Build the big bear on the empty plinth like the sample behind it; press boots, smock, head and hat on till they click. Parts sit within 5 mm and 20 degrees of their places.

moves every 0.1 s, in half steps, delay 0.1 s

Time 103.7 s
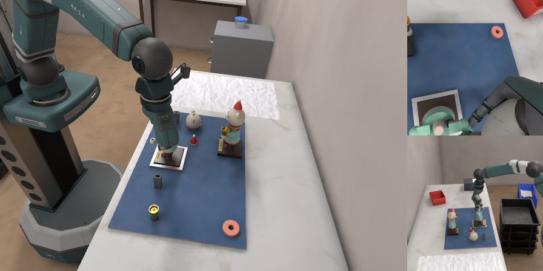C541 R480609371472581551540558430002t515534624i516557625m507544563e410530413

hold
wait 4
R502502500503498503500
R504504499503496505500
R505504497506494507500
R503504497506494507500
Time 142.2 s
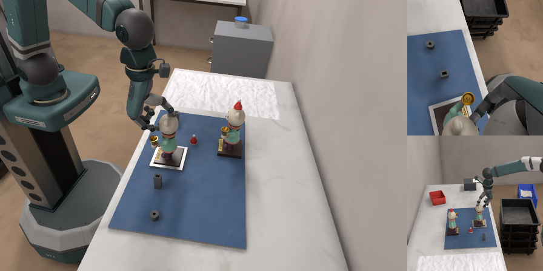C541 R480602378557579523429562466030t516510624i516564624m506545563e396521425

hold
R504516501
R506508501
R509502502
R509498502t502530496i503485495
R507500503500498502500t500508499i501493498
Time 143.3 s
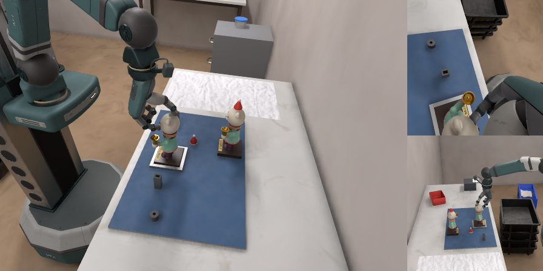C541 R481601379556579525428561466035t515507624i515568624m506545562e397522424

Rt500503500i501520499m500500506
R500496500t500506500i500505500m500500506
R500476500500496498500i500498501m500500505
R500452500498492498500t500507500i500491501m500499505
R500426500497486497500t500513500i500487500
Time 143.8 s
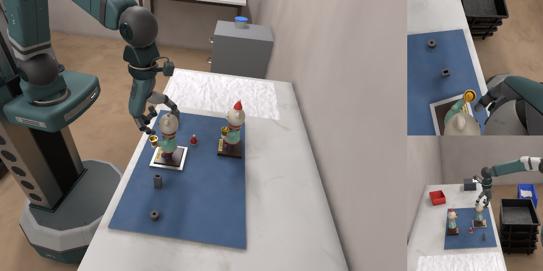C541 R481599379556579525429561465044t515507624i515588625m506544571e397521425

R504414501495478495500t500512500i500488500
R507416505494470493500t500510500i500488500
R510428508492466492500t500509500i500490500
R512446509492464492500t500508500i500495500
R514464509490462492500t500498500
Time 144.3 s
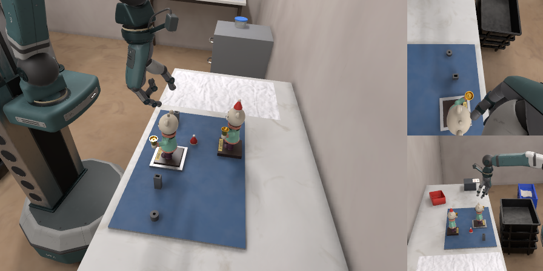C541 R482579380554578533442562448021t515521624i515570625m506544574e393520427

R515482511490462492500t501505499i501491498m500500499
R515494513490464492500t500503500i500498500m499500500
R515504513490464494500t501509498i501492498m500500499
R517510512488464494500t499501501i499503501m500500501
R519518512488464492500t500506499i500493499m500500499
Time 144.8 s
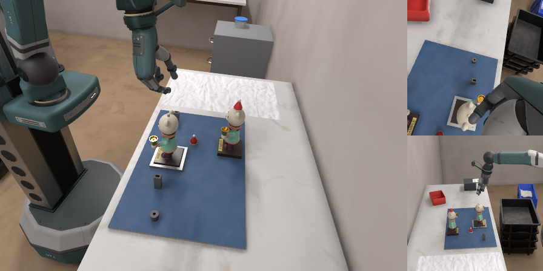C541 R486574383545578543467560427011t516528624i516564625m506543574e392519428

R518522514488464492500t499497501i499503501m500500501
R516528515487464495500i500503501
R518532514487466495500
R518536514487466495500t500499500i500503500
R518538514487464495500
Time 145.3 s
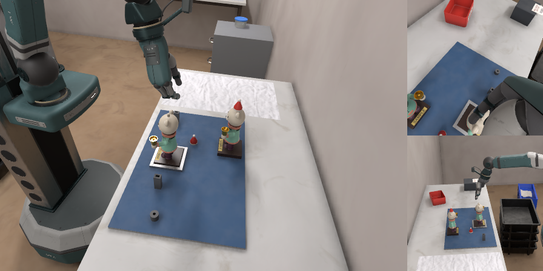C541 R490581387534581547497551414012t515527624i516565626m506544575e392519429

R518540514485464495500
R518544514484466493500
R516546515485466495500
R516548517485466495500
R518550516483466496500
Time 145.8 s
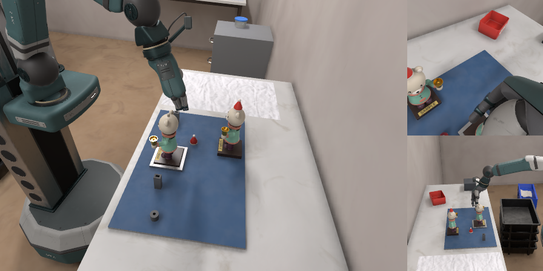C541 R494592390523586545527539412012t515528624i516566625m506544575e393519430

R516550517483466496500
R516550515483466496500
R516550515483466496500
R516552515481468496500
R514550515480468494500
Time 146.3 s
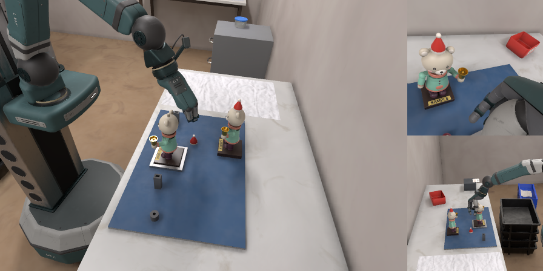C541 R498606394512592537555524420012t515528624i516566625m506544575e397521429

R512548516480468494500
R512548516481468496500
R511542512481470496500
R510536510481472496500
R506528509483476498500
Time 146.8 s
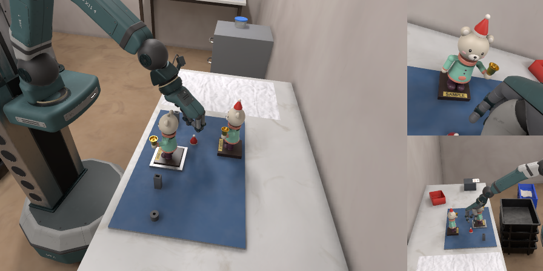C541 R501618397507597522577509437012t515528624i516566625m506544575e401522429

R504518507487482497500
R503510505489486498500
R501506504491490498500
R500504502496494499500
R500500500
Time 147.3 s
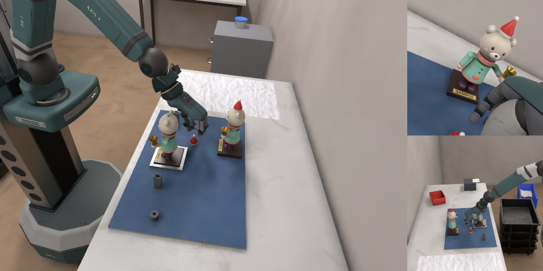C541 R502623398506599512587500450012t515528624i516566625m506544575e403523429

hold
hold
R500514500
R502526500
R502530500t501507499i501494499m500500499
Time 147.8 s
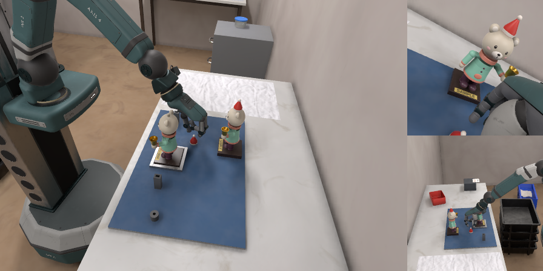C541 R502625398506599511587500451012t515528624i516566625m506544575e404523429

R500522500t500502500i499498500
Rt501509498i501491498m500500498
Rt500498501i499502501m500500501
Rt501507498i501493498m500500499
Rt499496501i499504501m500500501
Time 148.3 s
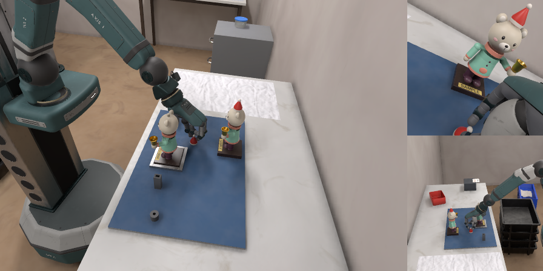C541 R503629398506599511587500451005t516533623i516562625m506543574e406524428

Rt500502501i500498501
hold
Ri500496500
Rt500505500i501494500
Ri500494500
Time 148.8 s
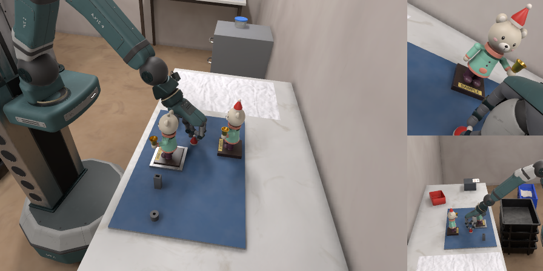C541 R503629398506599511587500451001t516535624i516559626m506543574e406524428

Rt499505500i500495500
Rt500502499i501497499
Rt500506498i501493497m500500498
Rt501510496i502489495m500500497
Rt501511496m500500497
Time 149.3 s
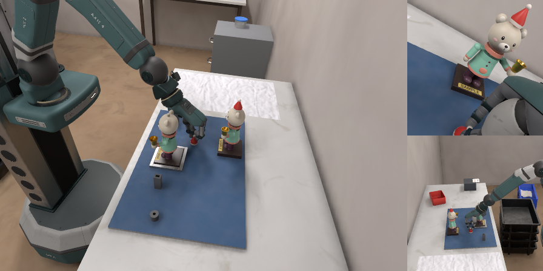C541 R503629398506599511587500451000t515537625i516555626m506544573e406524428

R500498500t501511496m500500497
R500480500m500500497
R500458498m500500497
R497432497t501510497m500500497
R495414495500502500500
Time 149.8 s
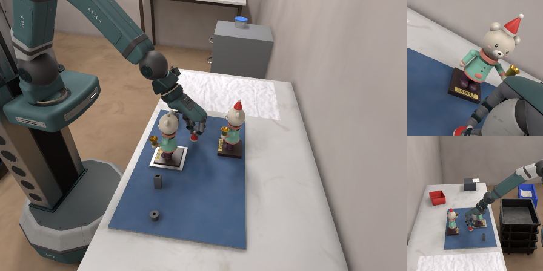C541 R502623398506599511587500450000t515538624i516555625m506544569e404523428

R492400492m500500497
R487394487500504500500
R478394476500506500500m500500497
R468400468500508502500
R460416458500510502500
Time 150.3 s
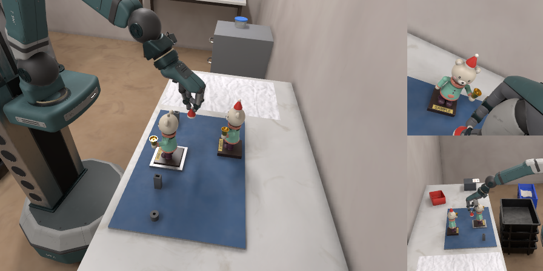C541 R499597394507599511585500447000t515538624i516555625m507544565e392519432

R454434451500512500500m500501498
R451460450500514500500
R454482453500512502500
R464500461498508502500
R475508473498506500500
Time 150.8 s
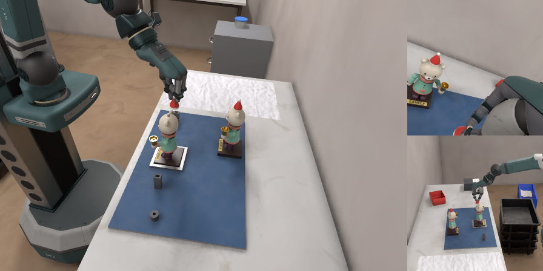C541 R487584383507599510579500438000t515538624i516555625m507545563e382517434

R486506485
R494502493
hold
hold
R498502498498500498500
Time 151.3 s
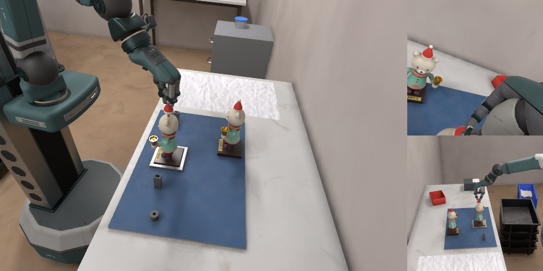C541 R485585380508599509577500437000t515538624i516555625m507545563e381517435

R498506498497500497500
R498508500
R500506500
R500508500
R500510500
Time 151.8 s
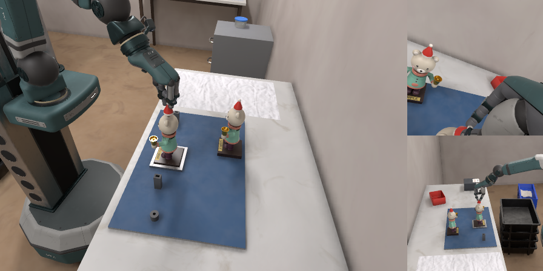C541 R485587380509599508577498437000t515538624i516555625m507545563e380517435

R500512500
R500510500
R500506500
hold
hold
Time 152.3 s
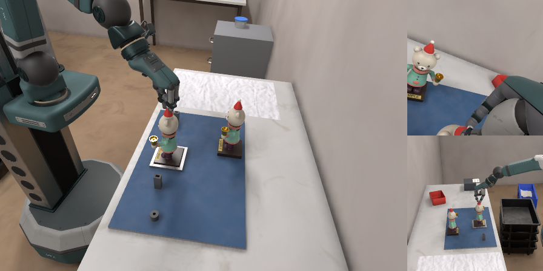C541 R484589380509599508577498437000t515538624i516555625m507545563e381517435

R500506500t503517494i503484494m500500501
R500510500t504525489i505476489
R498514500
R498516500t503525489i504476488
R498520500m500500499
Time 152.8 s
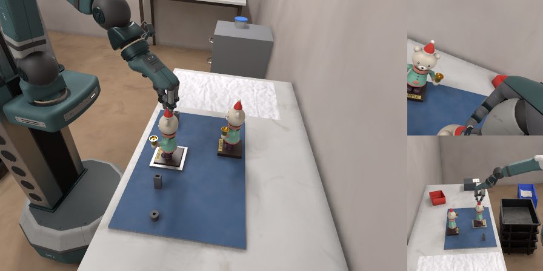C541 R484590380510599507577497437000t516539624i516555625m507545563e381517435

R500524500
hold
hold
R500512500
R500502500t501519493i502481492
R502502500t500506498i500493498
